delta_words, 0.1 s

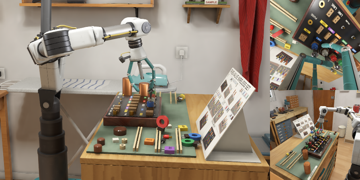R 47 367 1568, 21 97 13, -5 -12 99, 68, tips 0 53 155, 29 16 200, -30 16 199. Base. Camera 527, 0 23 97, 100 -1 0

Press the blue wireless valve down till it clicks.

R down 10 near 1 tipaway 0 close 1t500500500i500500500m501501502 B500500500
